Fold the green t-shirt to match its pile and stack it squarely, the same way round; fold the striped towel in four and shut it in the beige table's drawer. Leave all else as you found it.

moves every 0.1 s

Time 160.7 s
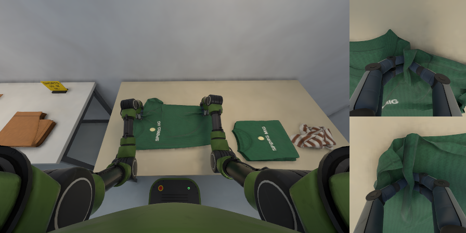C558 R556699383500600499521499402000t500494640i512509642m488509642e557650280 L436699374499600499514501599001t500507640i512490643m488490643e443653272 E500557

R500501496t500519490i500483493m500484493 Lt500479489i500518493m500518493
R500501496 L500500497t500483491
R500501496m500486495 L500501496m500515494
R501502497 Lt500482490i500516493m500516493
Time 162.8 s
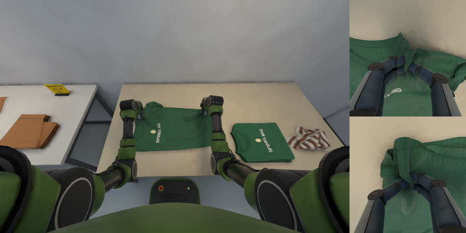C558 R556698381500600499521499402000t500494640i512507644m488507643e557652277 L436698372499600500514501599000t500507641i512491644m488492644e443655270 E500557

R500476500t500519490e500472501 L500477500e500472501
R500485500t500519489e500478501 L500485499e500478500
Ri500483492
Rm500483492
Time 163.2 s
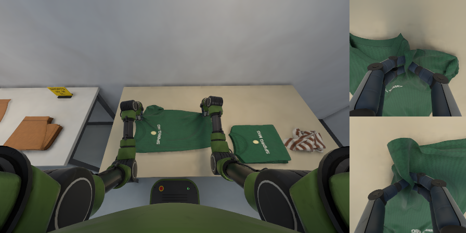C558 R556700381500600499521499402000t500494641i512507644m488507644e557651277 L436700372499600499514501599000t500507641i512491644m488492644e443654269 E500557

L500499499
hold
Rt500520489
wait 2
Rt500520488i500482491m500482491
R500498496 L500498497
R501496490 L499497491500500499500
R502494484 L499495484
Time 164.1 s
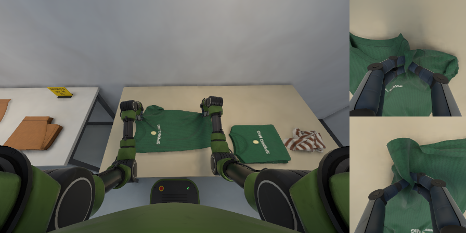C558 R556700380500600499521499402000t500495641i512507644m488507644e557651276 L436700371499600499514501599000t500507641i512491644m488492644e443654268 E500557

R503493478 L498492478500501499500
R503490475499499500500 L498490474499502499500
R503489471498498500500 L497489471
R503486470498498500500 L497487470498502500500
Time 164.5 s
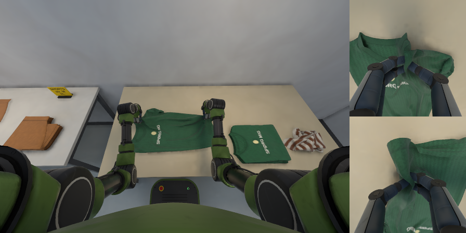C558 R557697372500600499522499402000t500495641i512507644m488507644e557654270 L435697364501600499516501599000t500507641i512491644m488492644e443656262 E500557

R503484468498498500500 L498484468498502500500
R502481467498498501500 L498480467497502500500
R502477466497498501500 L498477466497502500500
R502474465497497500500 L498474466497502500500
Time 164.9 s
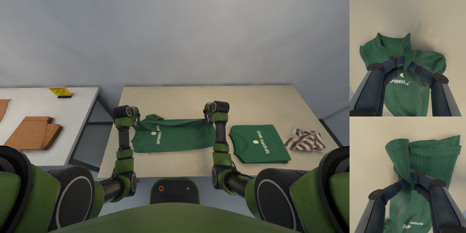C558 R558691362500600497524497403000t500495641i512507644m488507644e557656263 L434691353501600497518503598000t500507641i512491644m488492644e444657255 E500557

R502471465497497500500 L499470466497503500500
R501469465497497500500 L499469465497503500500
R500468465497498500500 L500468465497503500500
R500467466496498500500 L500468465497502500500
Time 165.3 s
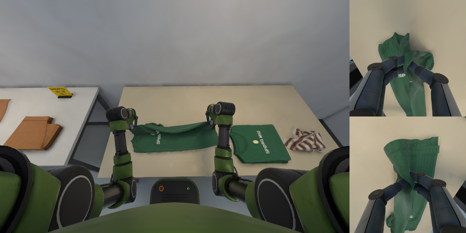C558 R559682351500600494528494404000t500495641i512507644m488507644e557657257 L434681342500600494521506598000t500507641i512491644m488492644e444658250 E500557

R500468466497498500500 L500468466497502500500
R500469467497497500500 L499469467497502500500
R500471468497497501500 L499471468497503499500
R500473469 L500472470497503499500
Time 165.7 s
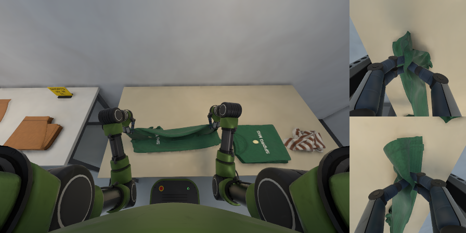C558 R558672340500600491530492405000t500495641i512507644m488507644e557657253 L434671331500600491523508597000t500507641i512491644m488492644e445658246 E500557

R500474471498498501500 L500475471
R500476474498498500500 L500476473498502500500
R500478476498498500500 L500478476
R500480478 L500480478499502500500
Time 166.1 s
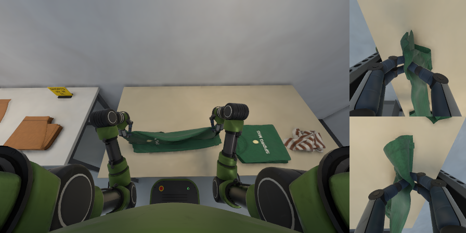C558 R559663331500599489533490406000t500495641i512507644m488507644e557658251 L434663323500599489526510596000t500507641i512491644m488492644e445658245 E500557

R500483480499499500500 L500482481
R500486484499499500500 L500486484499501500500
R500491490 L500491490499501500500
hold
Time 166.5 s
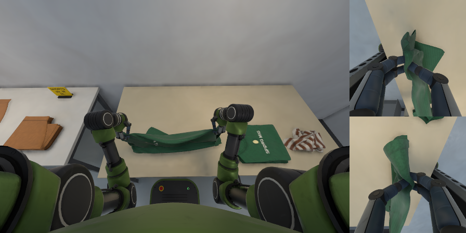C558 R558659326500599489534489406000t500495641i512507644m488507644e557658251 L434658317500599489527511596000t500507641i512491644m488492644e445658244 E500557

hold
hold
hold
hold
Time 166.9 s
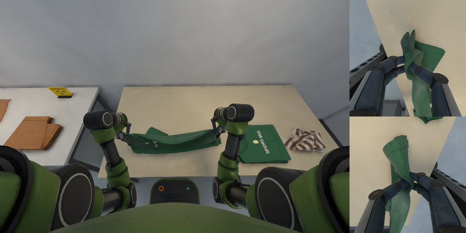C558 R558658325500599488534489407000t500495641i512507644m488507644e557658251 L434658317500599488527511596000t500507641i512491644m488492644e445658244 E500557

hold
hold
hold
hold
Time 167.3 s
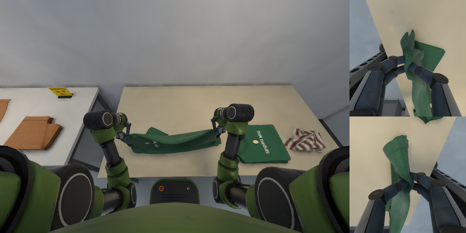C558 R558658325500599488534489407000t500495641i512507644m488507644e557658251 L434658317500599488527511596000t500507641i512491644m488492644e445658244 E500557

hold
hold
hold
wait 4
R502499499 L498499499
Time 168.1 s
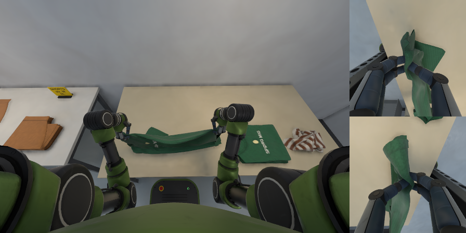C558 R558658325500599488534489407000t500495641i512507644m488507644e557658251 L434658317500599488527511596000t500507641i512491644m488492644e445658244 E500557

R503499500 L496498500
R505498501 L494498501
R505498501 L494498501
R505498501 L494499501
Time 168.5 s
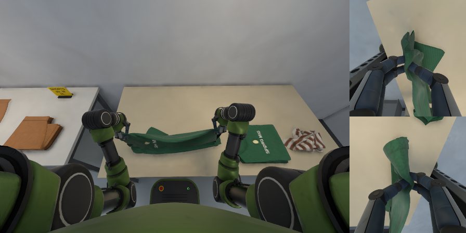C558 R560658326500599488534489407000t500495641i512507644m488507644e557657252 L432658318500599488527511596000t500507641i512491644m488492644e445658245 E500557

R505499501 L494499500
L496499500
hold
hold
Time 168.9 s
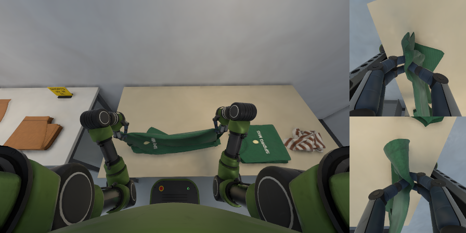C558 R561658326500599488534489407000t500495641i512507644m488507644e557657252 L431658318500599488527511596000t500507641i512491644m488492644e444658246 E500557

hold
hold
hold
hold
hold
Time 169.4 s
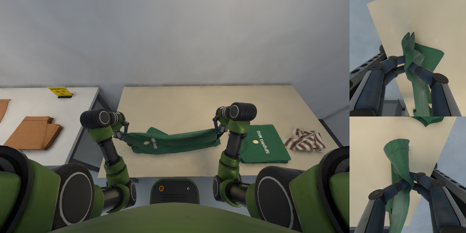C558 R561658326500599488534489407000t500495641i512507644m488507644e557657252 L431658318500599488527511596000t500507641i512491644m488492644e444658246 E500557

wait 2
R502499499 L497499499
R503499500 L495499500
R505499500 L493499500
R505499500 L493500501
